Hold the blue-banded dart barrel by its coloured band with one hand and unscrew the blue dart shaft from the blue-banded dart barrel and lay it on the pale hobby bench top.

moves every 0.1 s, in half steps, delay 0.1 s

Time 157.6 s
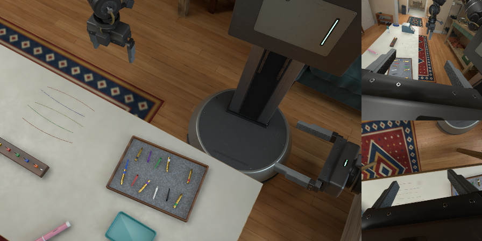C563 R461706407500600500592500460110e450608461 L568661318417521552554506584110e675680303

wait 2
R498500500498498500500
R496502498498494500500
R492506499496490500500
R488508499492486501500
R486512497490480501500e496524530
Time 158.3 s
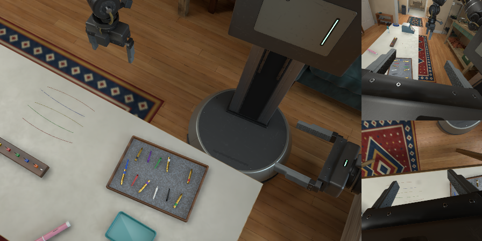C563 R460706407500600498593499464110e449609462 L568661318417521552554506584110e675680303

R484514495488476501500e496526530
R481518493488472501500e494532531
R481520489486468503500e491546537
R479524487484462505500e492552535
R481528485482458505500
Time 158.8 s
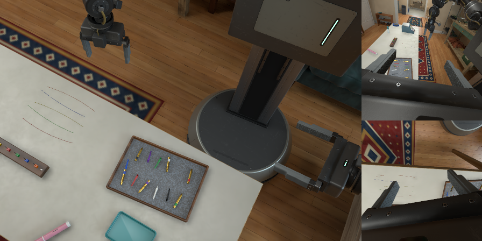C563 R456710405501599488599498485110e448617469 L568661318417521552554506584110e675680303

R483534481482452507500
R486538475481450509500e492568525
R488542469481446513500e489582521
R493544460481442515500e489586511
R497546452481436517500e488586501
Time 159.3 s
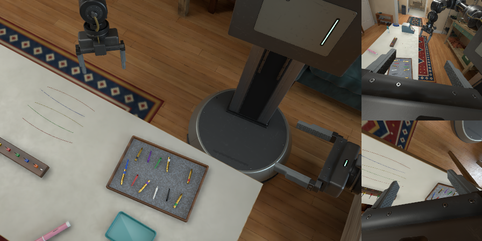C563 R452719400501596473596506526110e446632476 L568661318417521552554506584110e675680303

R502546446483432521500e487582489
R507546437482430525500
R513546431484428527500e487582465
R517542425484426529500e489574457
R520536416484422533500e490570445
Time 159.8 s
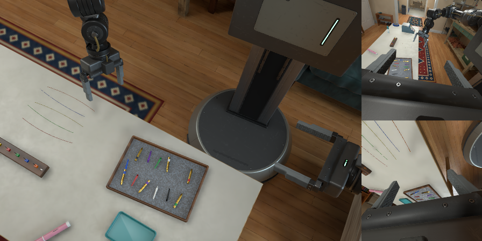C563 R454730386503592461565528571110e444652473 L567661318417521552554506584110e675680303

R526534414485420537500e491562436
R530526410487420541500e491556432
R531520407487422543500e493544424
R531514407489422545500e494534418
R532510409489424547500e498526416
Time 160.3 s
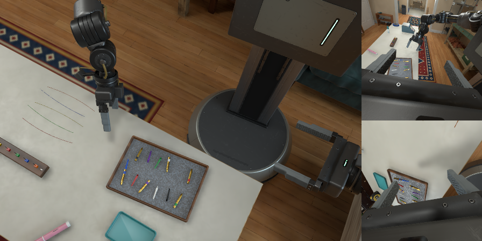C563 R460737365503588453498547588110e441667457 L567661318417521552554506584110e675680303

R530502414491426547500e500518416
R530498418491428547500e502508418
R526492422493432547500e502502422
R523490428495438546500e504496423
R519486434495444544500e505490431
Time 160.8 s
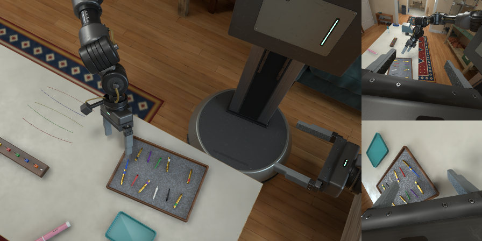C563 R467737344499586448433538564110e441671438 L567661318417521552554506584110e675680303

R516486441497448542500e505488437
R514484449497454540500e506482443
R513484455498460534500e506482449
R509484463498466530500e507484459
R508488469500472524500e506488468
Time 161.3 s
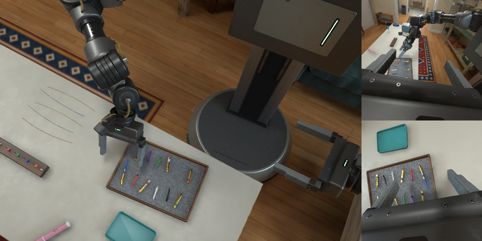C563 R470734331492583445406512531110e442667423 L567661318417521552554506584110e675680303

R504490478499480520500e504490476
R503494486501488512500e503492482
R501496492500494506500
R500498498
hold
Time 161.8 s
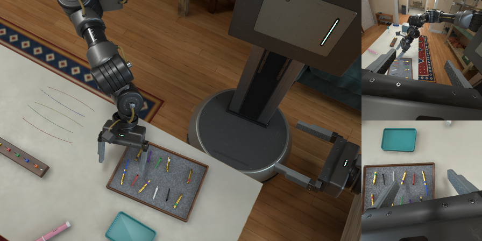C563 R471732327490582444402500519110e443665417 L567661318417521552554506584110e675680303

hold
hold
R500506500500500500460
R500512500500500500460
R500522498500500500460
R500528498498500500460
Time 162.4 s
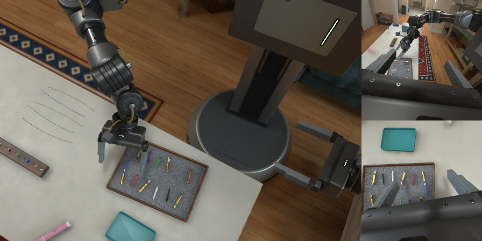C563 R471733327490582444402500519103e443666417 L568661318417521552554506584110e675680303

R500534498498500500460
R500534498500500500460
R500536498500500500460
R500534496500500500465
R500536498
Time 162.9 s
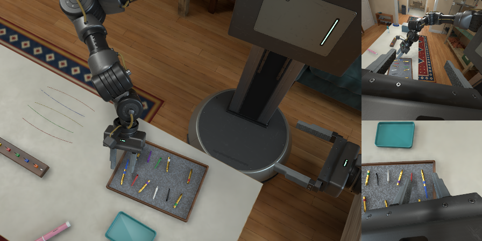C563 R471740327490582444402500519039e444670417 L567661318417521552554506584110e675680303

R500534498
R500534500
R500530498
R500526500
R500520500
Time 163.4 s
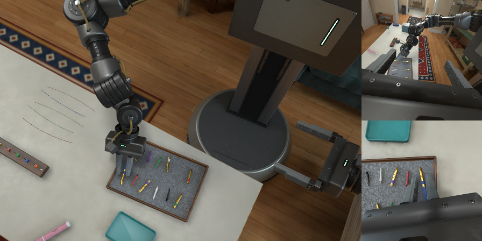C563 R471748326490582444402500519018e446675418 L567661318417521552554506584110e675680303

R500512500
R500506500
hold
hold
R500504500500500500482
hold
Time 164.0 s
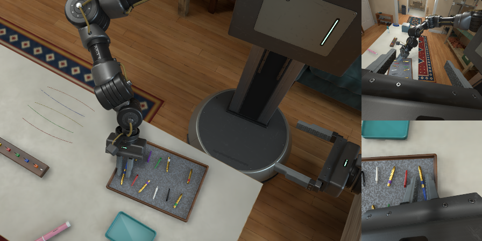C563 R471751326489582443402500519018e446676418 L568661318417521552554506584110e675680303

hold
hold
hold
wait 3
R500498500 L494508500496496500496
R502490500 L486520501490494499486
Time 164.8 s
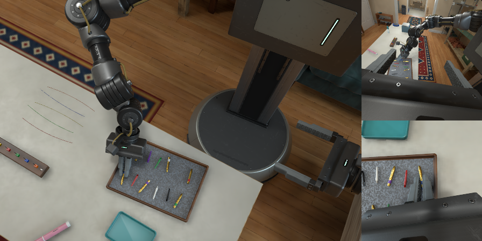C563 R471751326489582443402500519006e446676418 L568661318417521552554506584110e675680303

R504478498500502498500 L470540504482486497500
R510466495499508492500 L458558507474480496482
R522462492497518482500 L444578508463474493500
R535462487496526472500 L436592507455470491483
R549470480495538462500 L428600507449468490500
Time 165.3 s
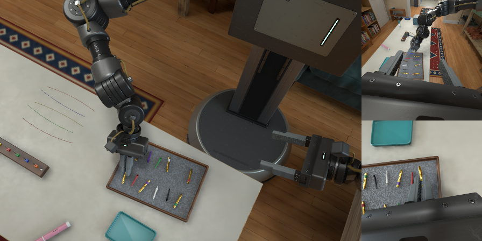C563 R473745325491582443404508526006e446674417 L558673319412533534542522588074e672683304

R560476476497546452500 L426604509449468486483
R566482473496552446500e513504465 L428604507449468484500
R568482473498552444500e515506465 L430604507448468480483
R566482473500552446500 L432602507448470478500
R570482475502552444500 L430600509450472476486
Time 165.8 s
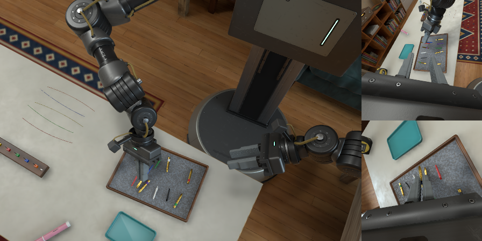C563 R488740319502581442431543558006e448675410 L541698321413550494525553581034e656691305

R568482475504552444500 L434596507454474475500
R566480473504552444500 L438588502460476479494
R560482476504548450500 L442578496467480482500
R555486480505540458500 L445568488477486486500
R539490485504528470500 L455552483487492491500
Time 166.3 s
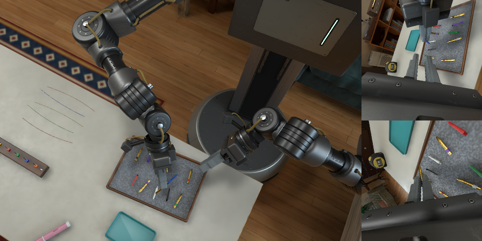C563 R503735313513580441483560578006e453679402 L526718322427556462523573564016e632699313

R525492490503518480500 L465536483
R512496495501510490500 L477522486
L483512489
hold
hold
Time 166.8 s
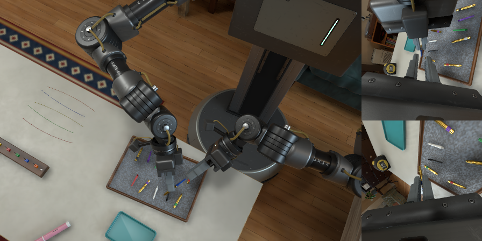C563 R508734312516579441500560580006e455681399 L519725318429557458523575562016e628698313

hold
L498502500492504497500
L496504498483510491497e491470485
L492506497475520484500e478436472
L489508493470524480500e469414466
L485512491475520482500e466424476
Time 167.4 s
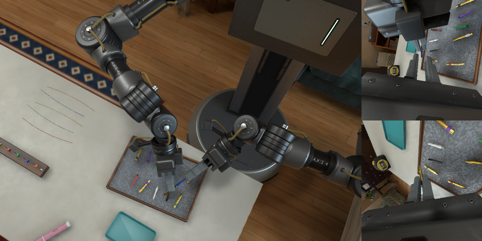C563 R508734312516579441500560580006e455681399 L518726318429556457531579553013e626692310

L483516489483514487500e471448488
L481518487e478468496
L481516487498502498500e482476497
L485512491e484480499
L489508493e486482499
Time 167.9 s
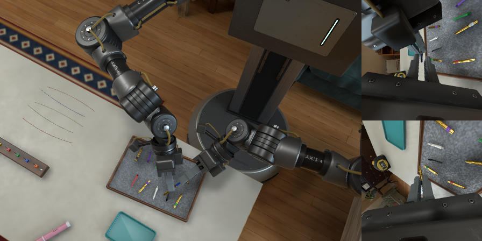C563 R507734312516579441500560580006e455681399 L514730315430557457543582539013e619680307

hold
L498500498500500500487
hold
hold
hold
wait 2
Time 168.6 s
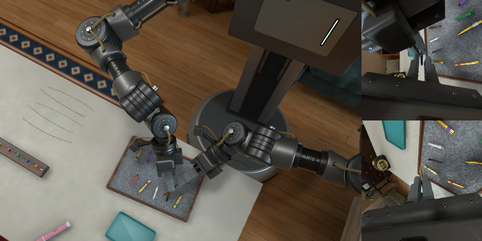C563 R507734312516579441500560580006e455681399 L513731314430557457543582539013e618678307

hold
hold
L500500502504496504500
L500500502534472522500
L500500502567446541500
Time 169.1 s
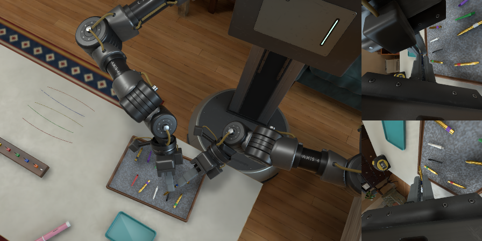C563 R507734312516579441500560580006e455681399 L513731314430557457540581542003e618678307

R500500500 L500500502590428556500
L502498500597422559500
L500498502597422559500e528614560
L500498502597422559500
L500500502597420561500
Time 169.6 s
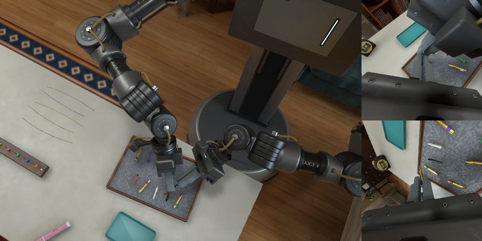C563 R507734312516579441500560580006e455681399 L513731314430557457471531590004e624700315

L500498500595422559500
L502498500595422559500e499588596
L502498500597422559500
L502498502597422559500
L500498502597420559500
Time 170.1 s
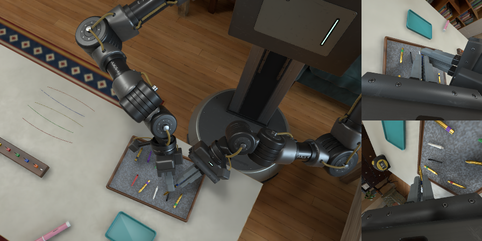C563 R507734312516579441500560580006e455681399 L513731314430557458429445544004e625722337

L500498500594422557500
L502498500595422559500e467532597
L502498500597422559500e477520564
L502498500597422559500e490508527
L502498500597422559500e496502504
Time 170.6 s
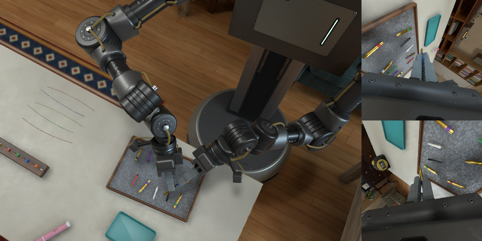C563 R508734312517579441500560580006e455681399 L513731315430557457468421448004e619732359

L502498500597420559500e500500502
L502498500597420559500e500498500
L502498502597422559500e498498500
L502498502597422559500e498500502
L502498500594424557500e498500500
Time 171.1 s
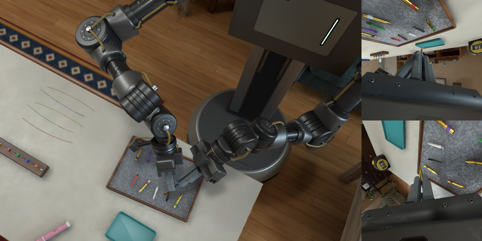C563 R508734312517579441500560580006e455681400 L513731315430557457544487411004e619732360

L502498500571444543500e498500500
L500498500536470521500
hold
hold
hold
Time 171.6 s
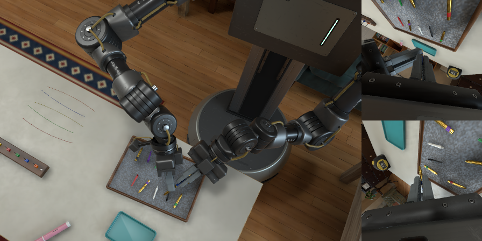C563 R508734312517579441500560580006e455681400 L513731314430557457567532434004e618732360

L502498502500502500510
L502498502500502500507
hold
hold
L500500500494504496500
L500500500464528479500
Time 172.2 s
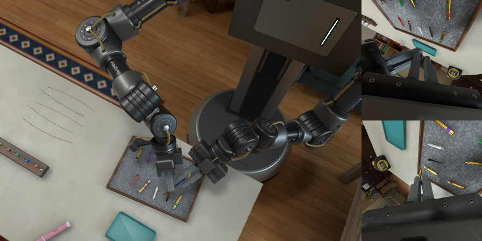C563 R507734312516579441500560580006e455681400 L513730315430557457567533433011e618733361

L500500500433554459500
L500500498412572446500
L500500498408576443500
L500500500406578443500
L498500502408576443500
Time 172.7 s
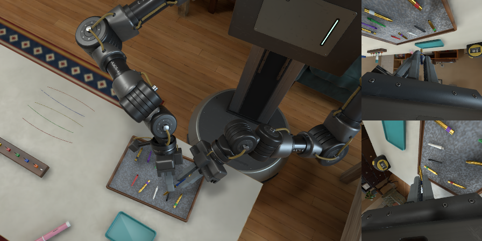C563 R507734312516579441500560580006e455681400 L513730314430557457535475410011e624727344

L498502502405578441500
L500502500407576441500
L500502500407576441500
L500500500408576443500
L500500500410576442500
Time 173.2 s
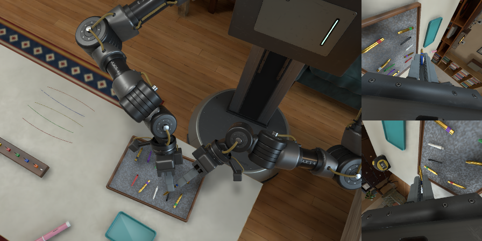C563 R507734312516579441500560580006e455681400 L513731315430557457461419457011e626709322

L500500500410576442500
L500500500410576442500
L500500500408576443500e461382461
L500500500408576443500
L500500500414570446489
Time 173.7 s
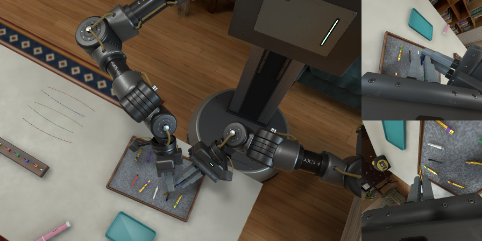C563 R507734312516579441500560580006e455681400 L513731314430557457429451551011e620683308

L500500500441548462500
hold
hold
hold
Le492482499
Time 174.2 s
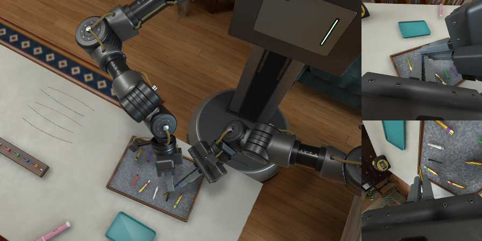C563 R507734312516579441500560580006e455681400 L513731314430557457446496584004e614669306

Le482466501
L500500502504498502500e482466503
L500500502532474520500e510520499
L500500500565448539500
L502500500588428556500
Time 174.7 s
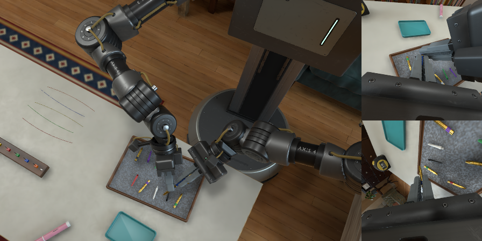C563 R507734312516579441500560580006e455681400 L513730315430557457442489581003e612665306

L502500498597422559500
L502500500597422559500
L500500502597422559500
L500500502595422559500
L500500502597420559500
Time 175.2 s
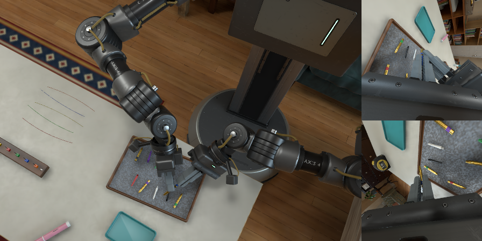C563 R507734312516579441500560580006e455681399 L513731314430557457436423503003e623692311

L500498500597422559500
L500498500597422559500
L500498500597422559500e502588588
L500500502597420559500
L502498502597422559500
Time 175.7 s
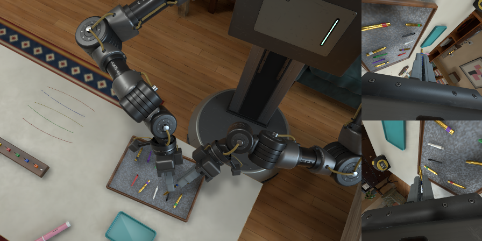C563 R507734312516579441500560580006e455681399 L513731314430557457501441420003e626717329

L502500502597422559500
L500498500597422559500
L500498500597422559500e469538595
L500498500597422559500e471524576
L502500500595422559500e483512545
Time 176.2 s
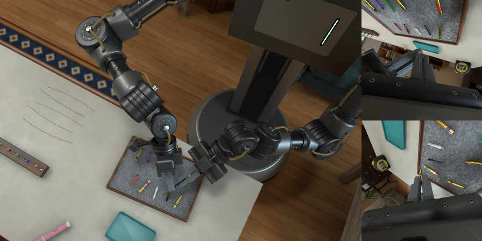C563 R507734312516579441500560580006e455681399 L513731315430557458564526428003e621731354

L502498500594422557500e491504521
L502500500594422557500e498500504
L502498500597422559500e498500500
L502498502597422559500e500500500
L502498502594422557500e500500500
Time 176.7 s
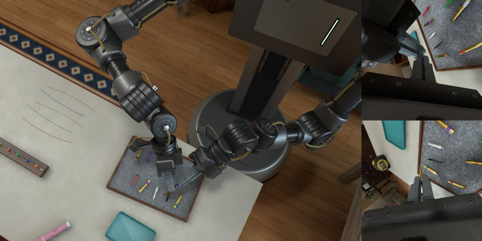C563 R508734312516579441500560580006e455681400 L513731314430557457555582519003e619732360

L502498502592424555500e500500500
L500498500563448540500e500500500
L500498500530476520500
hold
L502498500500500500500
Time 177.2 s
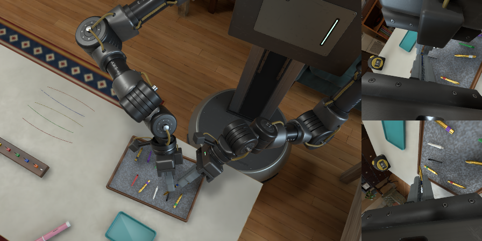C563 R507734312516579441500560580006e455681400 L513731315430557457502562579003e618733361

hold
hold
L502500502500500498510
L502498502500500498507
hold
L500498500
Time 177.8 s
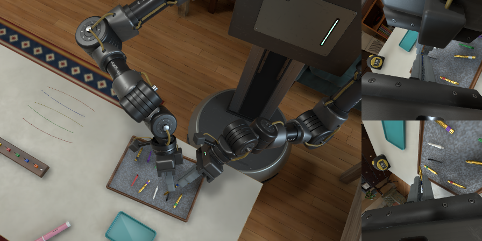C563 R508734312517579441500560580006e455681400 L513731315430557457501561579003e618733361

hold
hold
L500500502494504498500
L500500502466526480500
L500500500435554461500e530478422
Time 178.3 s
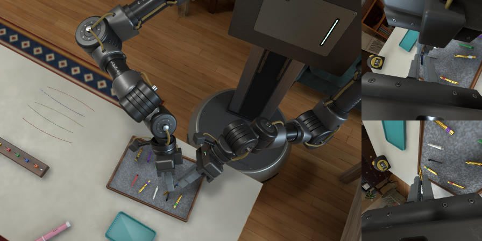C563 R507734312516579441500560580006e455681400 L513730315430557457502562579010e618733361

L500498498412572444500
L502500498405578441500
L500500500403580441500
L500502502403580441500e517434401
L498502502405580441500
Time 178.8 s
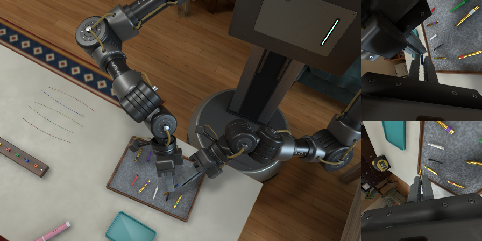C563 R507734312516579441500560580006e455681400 L513730314430557457558581512010e625724339

L500502500403580439500e501412404
L500502500405578441500
L500500500405578441500
L500500500405578441500e479394433
L500500500405576441500
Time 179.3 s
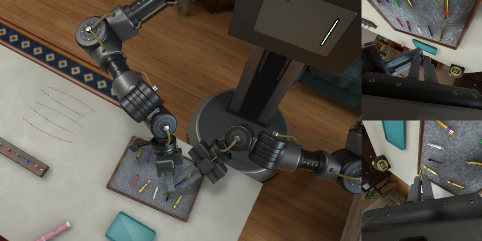C563 R507734312516579441500560580006e455681400 L513730315430556457562519424010e625703317

L500500500405578441500e464380450
L500502502405578439500
L500500500405578441500
L502502500405576441500e449386488
L500500500405576441500
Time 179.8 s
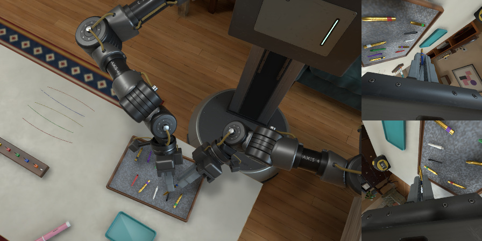C563 R507734312516579441500560580006e455681400 L513731315430557457496436423010e617677307

L500500500405576441500
L500500500405576441500e435392521
L502500500407576441500e442406526
L500498500405578441500e463442519
L500500500405576441500e486484507
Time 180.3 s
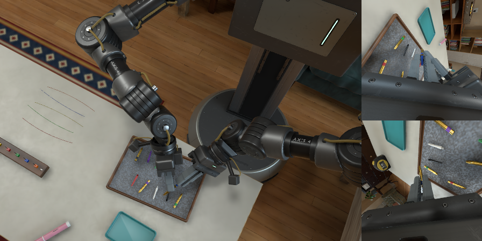C563 R507734312516579441500560580006e455681400 L513731314430557457434425509010e603651309

L500502498405576441500e496500502
L500500500410574444489e496496502
L500500500435554461500e498496500
hold
hold
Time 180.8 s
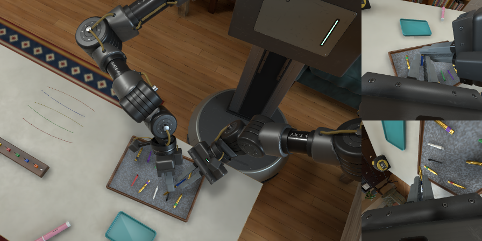C563 R507734312516579441500560580006e455681399 L513731314430557457443491582007e601648311

L502502500500500500500
Le486486507
Le477472516
L500500502502498500500e473468520
L500498502529476516500e521528486
